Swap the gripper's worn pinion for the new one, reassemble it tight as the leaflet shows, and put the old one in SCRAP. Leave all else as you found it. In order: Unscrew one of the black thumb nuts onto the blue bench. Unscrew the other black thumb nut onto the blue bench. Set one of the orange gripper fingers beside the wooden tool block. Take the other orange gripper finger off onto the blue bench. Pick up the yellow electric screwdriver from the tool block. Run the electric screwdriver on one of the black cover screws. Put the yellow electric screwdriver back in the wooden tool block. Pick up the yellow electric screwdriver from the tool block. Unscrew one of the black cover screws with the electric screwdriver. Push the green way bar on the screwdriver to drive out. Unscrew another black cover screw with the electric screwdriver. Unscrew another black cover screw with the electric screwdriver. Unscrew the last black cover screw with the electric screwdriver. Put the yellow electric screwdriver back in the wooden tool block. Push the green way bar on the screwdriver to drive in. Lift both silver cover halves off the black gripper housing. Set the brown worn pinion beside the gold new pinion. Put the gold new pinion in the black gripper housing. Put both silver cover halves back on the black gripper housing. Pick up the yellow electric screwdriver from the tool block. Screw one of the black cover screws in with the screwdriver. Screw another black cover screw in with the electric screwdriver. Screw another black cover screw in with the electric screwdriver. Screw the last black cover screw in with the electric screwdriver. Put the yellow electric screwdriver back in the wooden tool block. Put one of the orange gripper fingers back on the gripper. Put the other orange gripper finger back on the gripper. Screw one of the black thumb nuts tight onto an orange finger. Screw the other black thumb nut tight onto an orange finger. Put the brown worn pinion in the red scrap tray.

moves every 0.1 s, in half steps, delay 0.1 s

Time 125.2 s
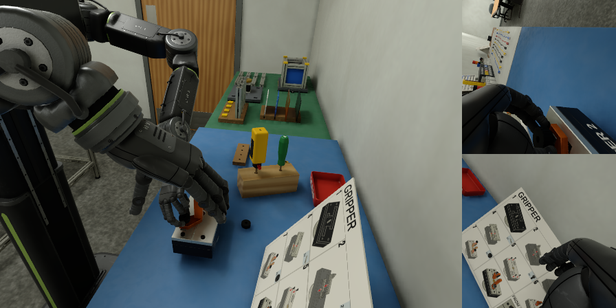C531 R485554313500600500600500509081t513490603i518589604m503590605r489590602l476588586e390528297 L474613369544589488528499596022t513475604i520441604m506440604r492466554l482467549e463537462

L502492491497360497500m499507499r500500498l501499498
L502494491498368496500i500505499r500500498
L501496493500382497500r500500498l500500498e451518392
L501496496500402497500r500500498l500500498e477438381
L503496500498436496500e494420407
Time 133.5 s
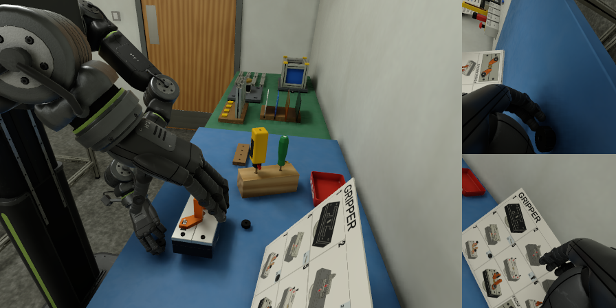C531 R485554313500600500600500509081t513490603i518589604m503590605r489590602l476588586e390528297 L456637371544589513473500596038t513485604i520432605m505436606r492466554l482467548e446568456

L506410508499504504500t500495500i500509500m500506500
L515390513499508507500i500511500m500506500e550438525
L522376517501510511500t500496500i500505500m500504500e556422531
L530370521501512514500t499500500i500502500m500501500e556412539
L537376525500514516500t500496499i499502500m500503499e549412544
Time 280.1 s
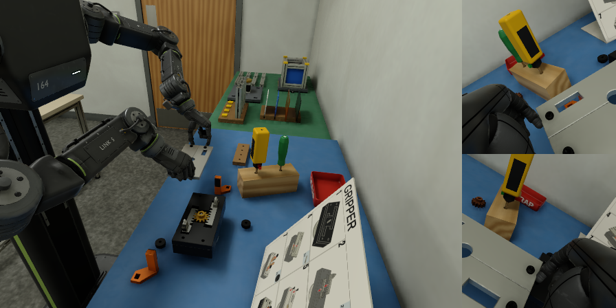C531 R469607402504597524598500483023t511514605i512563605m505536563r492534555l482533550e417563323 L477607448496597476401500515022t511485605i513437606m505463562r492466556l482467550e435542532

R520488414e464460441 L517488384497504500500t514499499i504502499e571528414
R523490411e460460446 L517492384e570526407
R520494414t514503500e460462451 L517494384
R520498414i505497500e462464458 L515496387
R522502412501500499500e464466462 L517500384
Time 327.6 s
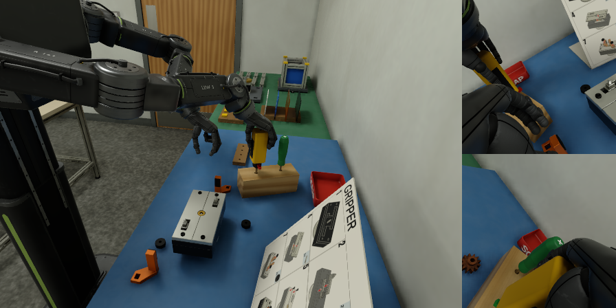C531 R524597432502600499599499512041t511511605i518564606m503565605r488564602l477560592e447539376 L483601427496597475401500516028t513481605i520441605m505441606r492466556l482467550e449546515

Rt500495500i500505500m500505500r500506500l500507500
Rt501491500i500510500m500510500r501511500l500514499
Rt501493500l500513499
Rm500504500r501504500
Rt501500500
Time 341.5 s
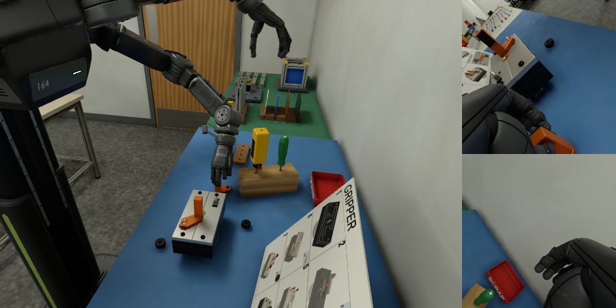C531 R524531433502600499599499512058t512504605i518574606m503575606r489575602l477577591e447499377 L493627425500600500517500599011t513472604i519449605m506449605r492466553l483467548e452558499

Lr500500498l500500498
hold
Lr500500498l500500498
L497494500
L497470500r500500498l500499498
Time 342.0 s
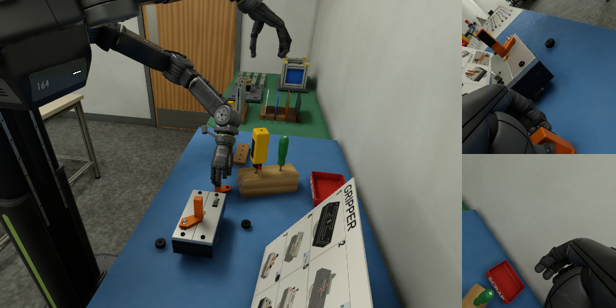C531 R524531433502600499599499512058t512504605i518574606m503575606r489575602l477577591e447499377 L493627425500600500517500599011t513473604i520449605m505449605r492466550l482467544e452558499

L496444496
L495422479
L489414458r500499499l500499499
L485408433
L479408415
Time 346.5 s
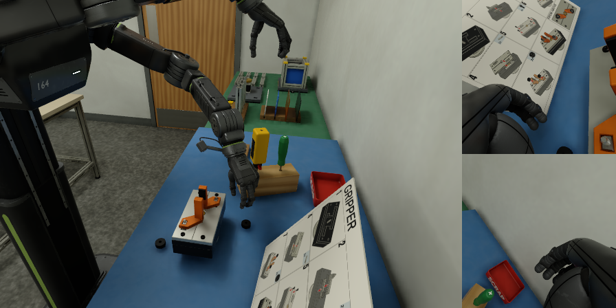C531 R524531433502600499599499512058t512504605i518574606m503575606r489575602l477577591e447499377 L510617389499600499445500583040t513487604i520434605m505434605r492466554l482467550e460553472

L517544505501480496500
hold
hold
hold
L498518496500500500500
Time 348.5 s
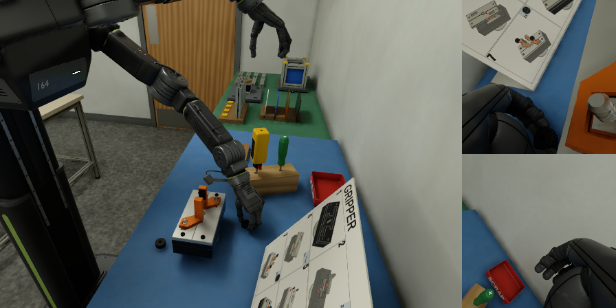C531 R524531433502600499599499512058t512504605i518574606m503575606r489575602l477577591e447499377 L514637389500600500435500576021t513478604i520444605m506444605r492466554l482467548e453561455

Lr500500498l500500498
Lr500500498
Li499508498m500507498r500500498l500500498
hold
L494496500r500500498l500499498
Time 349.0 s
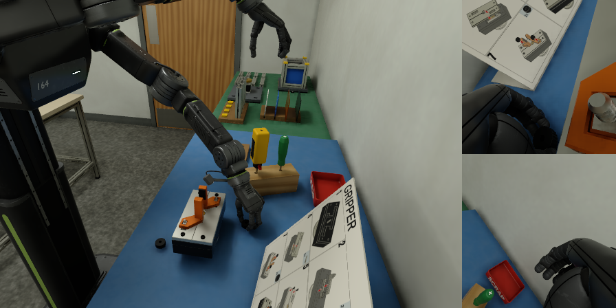C531 R524531433502600499599499512058t512504605i518574606m503575606r489575602l477577591e447499377 L514637389500600500435500576020t513478604i520445605m505445605r492467551l482467545e453561455

L494494500
hold
Lt500486496r500499498l500499499
hold
hold
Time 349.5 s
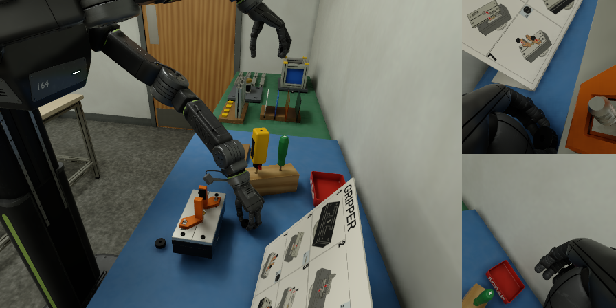C531 R524531433502600499599499512058t512504605i518574606m503575606r489575602l477577591e447499377 L514637389500600500435500576020t513478604i520445605m505445605r492466548l482466544e453561456

L494472500e515484519
L493444502e526474540
L486416504500490500500r500499499
L476404503500478500500
L459400504500462500500
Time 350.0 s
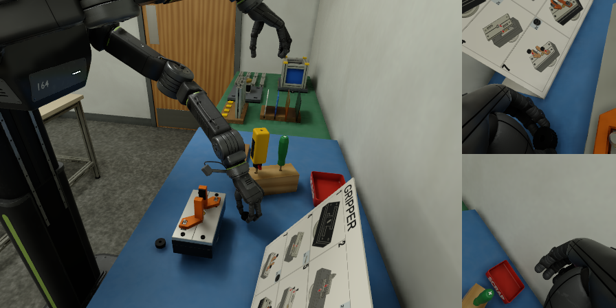C531 R524531433502600499599499512058t512504605i518575606m503575606r489575602l477577591e447499377 L513627389500600500432500574020t512478604i520445605m505445605r492465547l482465543e456558462

L446402503500448500500
L437420505500436500500
L435442504500428500500
L431462503500422500500e493512481
L432476501500424500500e499496467
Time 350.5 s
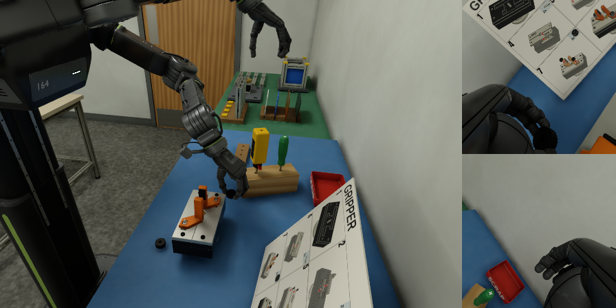C531 R524531433502600499599499512058t512504605i518575606m503575606r489575602l477577591e447499377 L501610390500600499408500539020t512478604i520445605m505445605r492465547l482465543e459556472

L445492502501442499500e507482468
L462506501503466500500e511474472
L477510501503484500500e507482483
L490506502e504490490
hold
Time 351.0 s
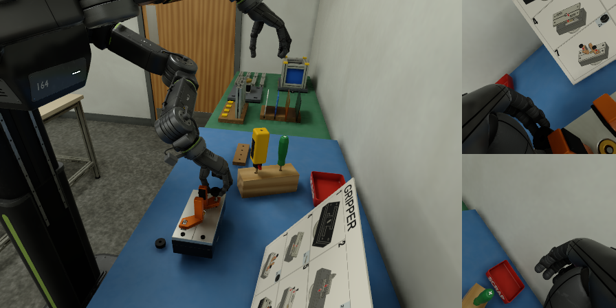C531 R524531433502600499599499512058t512504605i518574606m503575606r489575602l477577591e447499377 L492610390501600500400501507020t512478604i520445605m505445605r492465547l482465543e460553467

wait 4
L499500499
L500500497
hold
hold
hold
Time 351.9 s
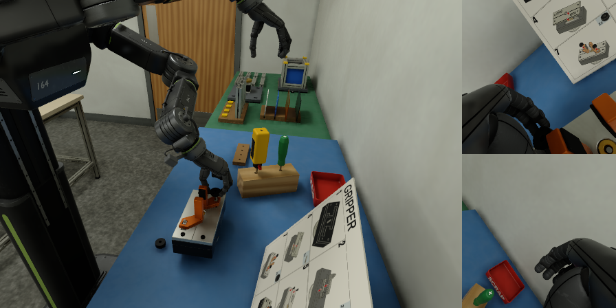C531 R524531433502600499599499512058t512504605i518574606m503575606r489575602l477577591e447499377 L492610390501600500400501506020t512478604i520445605m505445605r492465547l482465543e460553466

L499500501
L500502503499500501500e506490500
L500506503
L500508500t502486497r499499500
L497510500
L497508500500506500500
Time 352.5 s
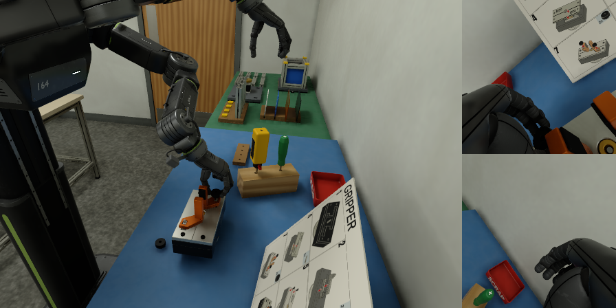C531 R524531433502600499599499512058t512504605i518574606m503575606r489575602l477577591e447499377 L493611390500600500400500506020t512478604i520445605m505445605r491464547l482465543e460552466

L497506500500544500500
L497502500500586500500e514474553
L499500501500616500500
L497500503500626500500
L496500502499622501500e519444536
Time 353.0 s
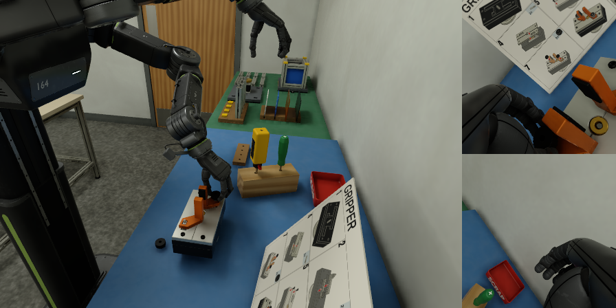C531 R524531433502600499599499512058t512504605i518574606m503575606r489575602l477577591e447499377 L493613390499600501416499554020t514478605i520445605m505445605r491464547l482465543e462549473

L496500502499612501500
L499500501497602500500
L501498501499596499500
L500498500499594499500
L497496500497574500500t499487496i499509498
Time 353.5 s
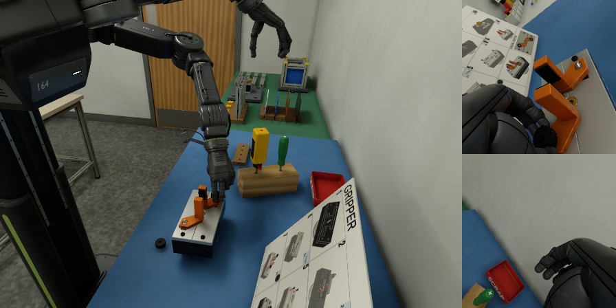C531 R524531433502600499599499512058t512504605i518574606m503575606r489575602l477577591e447499377 L493613390500600502481499598020t514477605i520444605m505445605r491464547l482465543e465539477

L496494499496544502500
L496492499
hold
hold
L497494500500496500500t499488497i499507498m500505498
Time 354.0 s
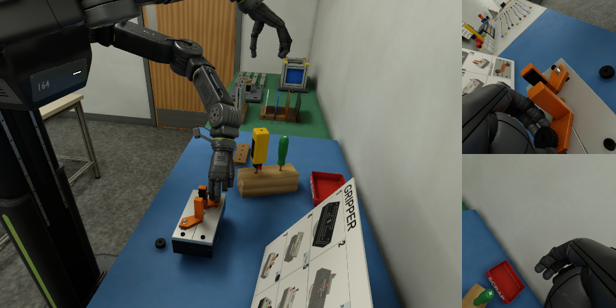C531 R524531433501600499599499512058t512504605i518574606m503575606r489575602l477577591e447499377 L493612390500600500508500600020t513478605i520445606m505445605r491464547l482465543e464543475

L497496500500470500500t499494499i499503499m500503499
L499498501501440499500t501500500i500499500m500500499e512454508
L495500503500418500500t501501500m500499500e512456511
L492500501500410500500t501501500i500498500m500499500e498502517
L493500499499402501500t500502500i500498500m500498500
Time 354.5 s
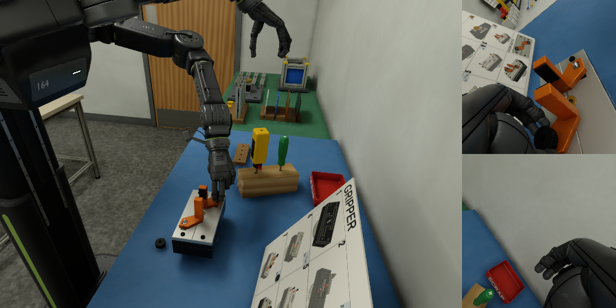C531 R524531433502600499599499512058t512504605i518574606m503575606r489575602l477577591e447499377 L492612391500600501466499594024t513479605i521443606m505442605r491464547l482465543e465538477

L499498499499390499500t500503500i500497500m500498500
L501498499497378497500t500499500i500501500m500500499r500501502l500501502
L500496497498372496500t500495499i499504499m500502499r501502508l501502507
L498498496500368497500t500489498i499507499m500505499r501502506l501501505e479548425
L496498496501422499500t501486496i499508498m500507498r500500502l501500501e495508445
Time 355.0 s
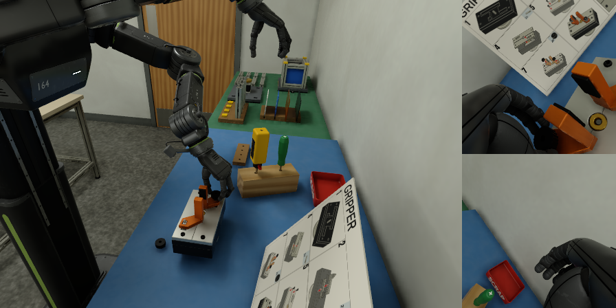C531 R524531433502600499599499512058t512504605i518575606m503575606r489575602l477577591e447499377 L493612391499600499409499542024t513479604i520443605m505442605r492466552l482467548e462549475

L496500499501508499500t502485496i499508498r500500498
L497500503501582499500m500506498l500500498
L498500506501618499500t502490498i499506499m500504499r500500498l500500498
L496500504500622500500t502489497i499506498m500504499r500500498
L497500503500616500500t501487497i499508498m500505499r500500498l500499498
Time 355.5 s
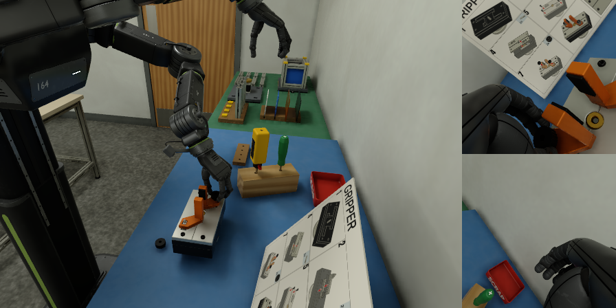C531 R524531433502600499599499512058t512504605i518574606m503575606r489575602l477577591e447499377 L492612390500600500423500563021t513477604i520444606m505444605r492466551l482467546e463547475

L499500501499606501500t501486496i499509497m500506498r500500498
L501500501499598501500t501487496r500499498l500499498
L501498501500594500500m500507498
L500498500497576500500t500492498i499506499m500504499
L497498500497522500500t499498500i500501500m500501500r500501501l500500501e498508493
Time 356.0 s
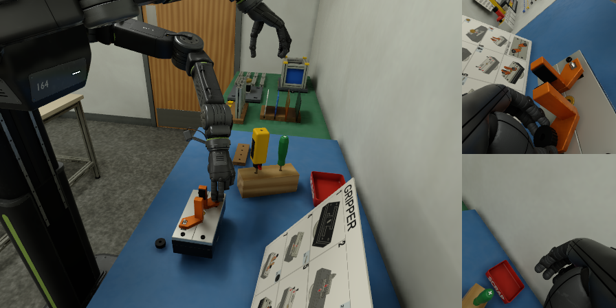C531 R524530433502600499599498512058t512504605i518574606m503575606r489575602l477577591e447499377 L493612391501600502489499599020t514476604i521443605m505444605r492465548l482465543e465539477

L497500500499466501500t499500500i500499500m500499500
L494500500500428500500t499501500i500498500m500498500e509464505
L491500498499412501500t500501500i500498500m500498500e497512513
L493498496497404500500t500501500m500498500e485548516
L497496497499392499500t500501500e480564501
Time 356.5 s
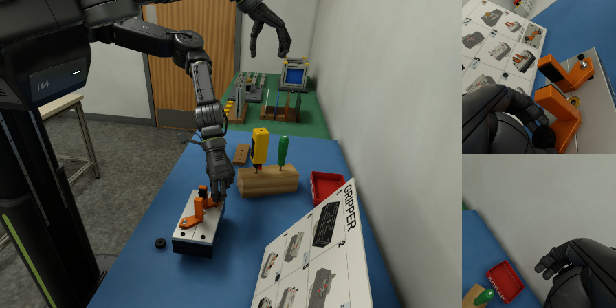C531 R524531433502600499599499512058t512504605i518574606m503575606r489575602l477577591e447499377 L492613391499600501459499591025t513478605i521441605m505441605r492466549l482465544e465537477

L500496497500380497500t499499500i499501500r500500502l500501502
L500496497500372497500i499505500m500504500r500500507l501502506
L498498496500370497500e481544425
L497498497500424497500i500501500m500504500e497506446
L497498497500508497500t502493498i499502499m500500499r499500500l500499500
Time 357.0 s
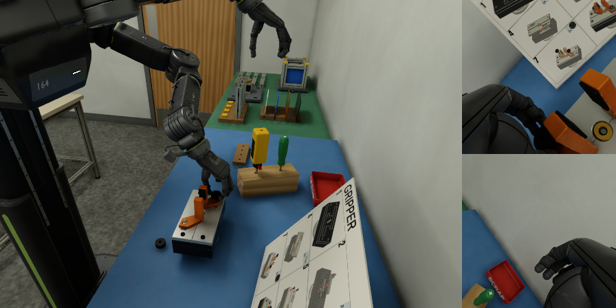C531 R524531433502600499599499512058t512504605i518574606m503575606r489575602l477577591e447499377 L492612390499600499403499525023t512478605i520443606m505443605r492467555l482467550e461550472

L499498501501582499500t502487497i499504499m500503499r500500498l500500498
L499498504500618500500t502489497i499505498
L498500506500622500500t501489497i499506498m500504498r500500497l501500498
L497500503499612501500t500488497i499508498m500505498l501500498
L499498501499602501500t499487496i499509498m500506498r500500498
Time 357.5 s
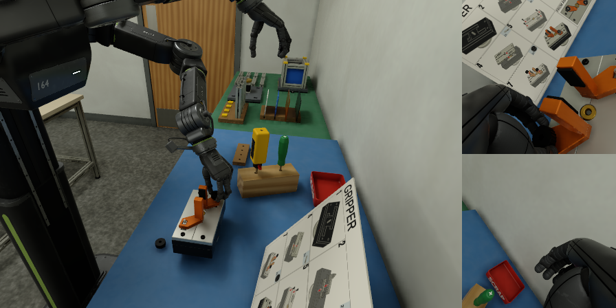C531 R524531433502600499599499512058t512504605i518574606m503575606r489575602l477577591e447499377 L492613391500600501442499581020t514475604i520443605m505442604r492467552l483467548e464542478

L501498501500596500500r500500498l500500498
L503496500499592499500r500500498l500500498
L501496499497580500500t500491498i499506499m500504499
L499498499496532502500t500497499i500502499m500501499r500500501l500500501e495514493
L499498499497474500500t499500500i500499500m500499500
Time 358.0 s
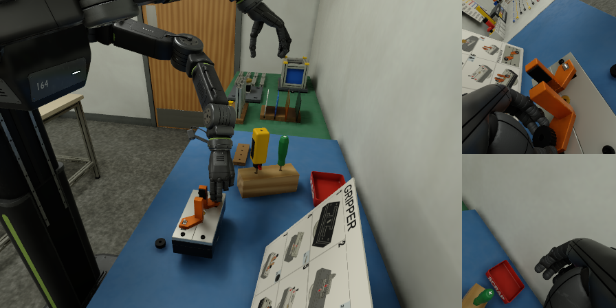C531 R524531433502600499599498512058t512504605i518574606m503575606r489575602l477577591e447499377 L493613391500600501497499600021t513476604i520443605m505442605r492467550l482467545e465540476

L496498499500432500500t499501500m500498500e510456504
L491498498500416500500t499501500i500499500m500498500e501496511
L493498496499408501500t500501500e488542516
L497498497497400500500e482564508
L501496499497386497500
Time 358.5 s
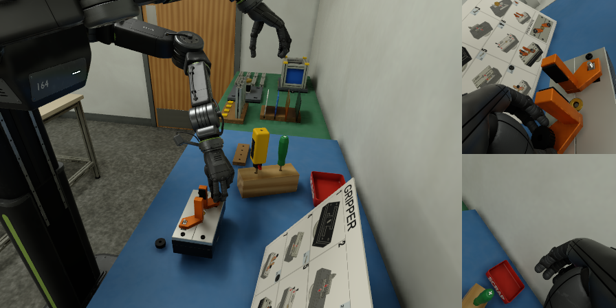C531 R524531433502600499599499512058t512504605i518574606m503575606r489575602l477577591e447499377 L492613391499600501449498586025t513478604i521441605m505440604r492467552l482467547e465538478

L500496497498376496500t500499500i499504500m501503501r500500504l500500503e480558456
L498496496500368497500
L498498496500400497500t500501500i500501500m500504500e488526436
L497500497501482499500t501496499i500501499m500501499
L499500501501562499500t501489498i499504499m500502499r500499498l500500499e513472533
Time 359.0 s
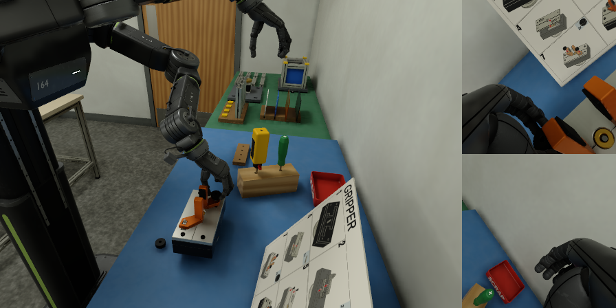C531 R524531433502600499599499512058t512504605i518574606m503575606r489575602l477577591e447499377 L493612390500600499402500520024t512479605i520443605m505442605r492467555l482467550e461550470

L496500504503610500500t502487497m500503499r500500497l500500498
L498500506500622500500i499505499m500504499l501500498e518444548
L499500504500616500500t499489497i499506499m500506498r500500498l501500498
L500500503499606501500t498488496i499507498r500500498l501500498
L501498501499596501500r500500498
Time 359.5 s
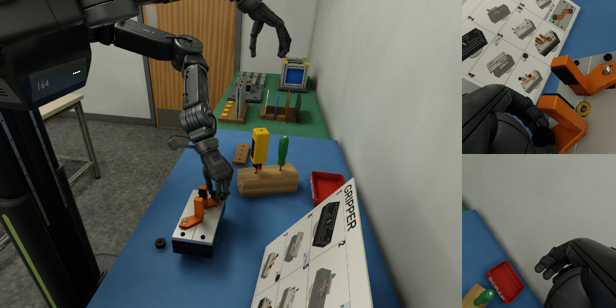C531 R524531433502600499599499512058t512504605i518574606m503575606r489575602l477577591e447499377 L492613391500600501444499583020t515475604i519443605m505442605r492467552l483467547e464541477

L504498501500590500500r500500498l500500498
L503496500499588499500r500500498l500500498
L500498500497570500500
L499498499496542502500t497488496r499499498l500499499
hold
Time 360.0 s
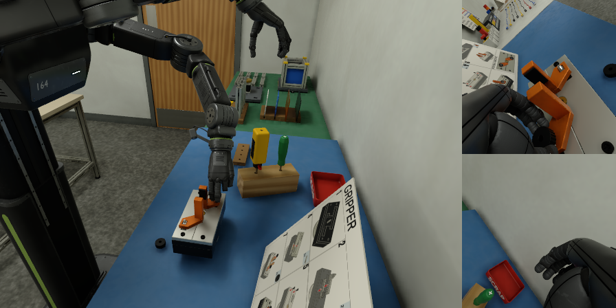C531 R524530433502600499599498512058t512504605i518574606m503575606r489575602l477577591e447499377 L493613391501600501504499600020t515476604i520444605m506442605r492467549l483467544e465540475

L499498499
hold
Lt497489497r500499499l500500499
L500498500500482500500t499495498i500503499m500503499
L500498500500452500500t501500500i500499500m500499500r500501500l500500501
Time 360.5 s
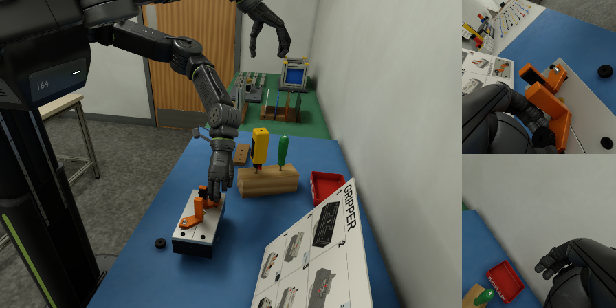C531 R524531433502600499599499512058t512504605i518574606m503575606r489575602l477577591e447499377 L493613391500600500505500600021t514476604i520444605m506442605r492465548l482466543e464542475

L500498500500428500500t500501500r500501501l500500501e510456509
L496498499499416501500t500501500i499498500m500499500e505484510
L493498496499408501500e491530516
L494498498497400500500
L500496497499388499500
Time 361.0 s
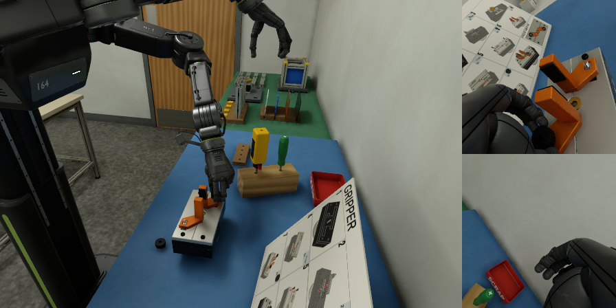C531 R524531433501600499599499512058t512504605i518574606m503575606r489575602l477577591e447499377 L492613391499600501453498589025t514478604i519441605m506440605r492466549l482466544e465538477

L500496497498378496500t498500500i501501500r500500507l501501506
L498496496500370497500i501500500e481554437
L498498496500382497500t499494499i500502500m499503499r500500504l500501503e487528424
L497498497500456497500t501488497i499505499m499506498r500499498l500500498e502492464
L497500500501540499500t502487497i499506499r500500497
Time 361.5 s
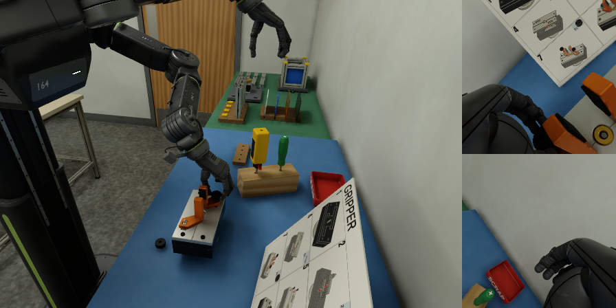C531 R524530433502600499599499512058t512504605i518574606m503575606r489575602l477577591e447499377 L492612390499600499402499521023t512477604i520442605m505441605r492466555l482467549e461550471

L497500503503602500500t502487497i499506499m500506499
L499500504501622501500r500500498l501499498
L499500504500620500500r500500498
L499500501499610501500m500506498r500500498l500499498
L501500501497600500500t499489496r500500498l500500498
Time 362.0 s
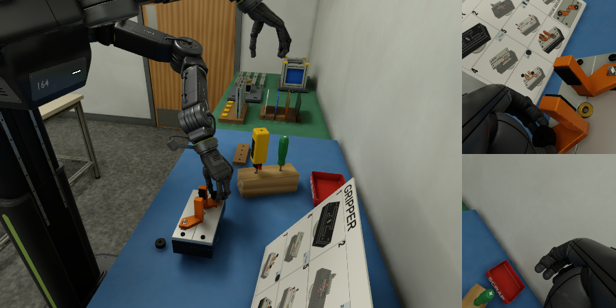C531 R524531433502600499599499512058t512504605i518574606m503575606r489575602l477577591e447499377 L492613391499600501441499581020t514475604i520442605m505442605r492466551l483466546e464543477

L503498500499592499500
L503498500499590499500
L499498499497562500500t499494498i500504499m500503499
L499498499497508500500t500499500i500501500m500501500
L499500499499456501500t500501500i500499500m500499500r500500501l500500501
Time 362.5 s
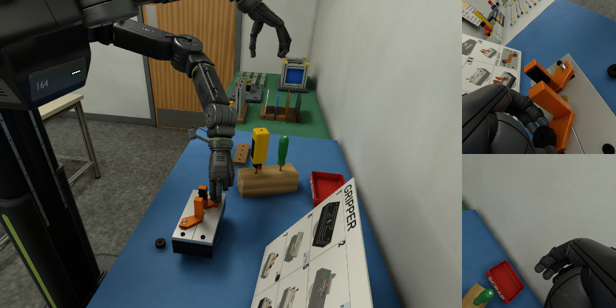C531 R524531433502600499599499512058t512504605i518574606m503575606r489575602l477577591e447499377 L493613391500600500498500600021t513476604i520442605m505442604r492466549l482466544e465540476

L494500500500424500500t500501500i500498500m500498500e509466505
L491500498499412501500e497510513
L493496496497406500500e488546511
L498496496499394499500e481564497
L501496499500382497500t499501501i500501500m501499501r500500503l500501503
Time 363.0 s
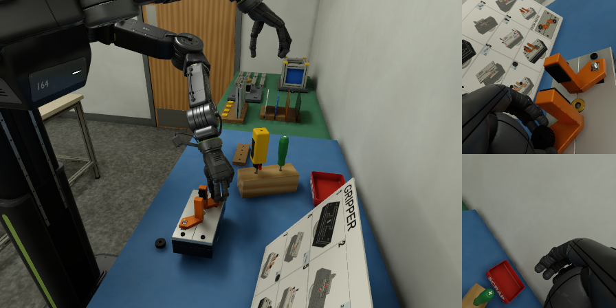C531 R524531433502600499599499512058t512504605i518574606m503575606r489575602l477577591e447499377 L492613391499600501437499578025t513477604i520440605m505440605r492466550l482466545e464542478

L500496497500372497500r500500506l500501505e481556446
L500496497500370497500t500495499i500503499m500502499r500500504e481542425
L497498497500430497500t501488497i499506499m500506498r500499500l500499500
L497498497500516497500t502485496i499507499m500507498r500500497l501500498e506486505
L497500500501588499500l501499498
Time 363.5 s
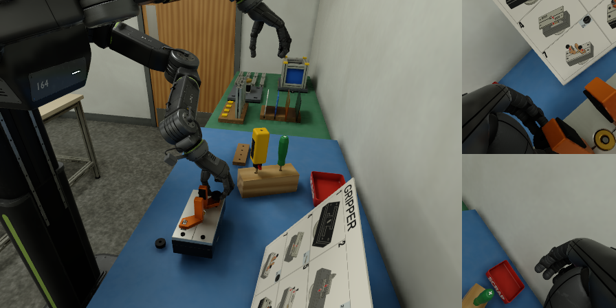C531 R524530433502600499599499512058t512504605i518574606m503575606r489575602l477577591e447499377 L492612390500600499402500521021t512476604i520443605m505442604r492466554l482467548e461550469

L499500504501620501500i499507498m500505499r500500498l501499498
L497500503501622501500r500500498l500500498e517444542
L497500503499612501500t501487496r500500498l500500498
L499500501499602501500t500487496r500500498l500500498
L501500501499594499500
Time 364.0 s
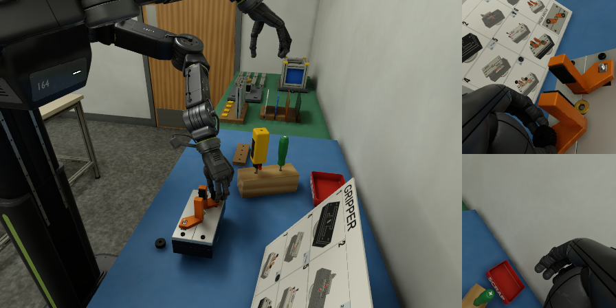C531 R524531433502600499599499512058t512504605i518574606m503575606r489575602l477577591e447499377 L492613391499600501450499586020t513475604i519442605m505442604r492466550l482466545e465540477

L503498500499588499500t500488497r500499498l500499498
L501498499497578500500t500491498i500506499m500504499
L499498499499530501500t500497499i500502500m500501500r500500501l500500501
L497500500499474501500t500500499i500499500m500499500
L494500500500432500500t500501500m500498500e509466505
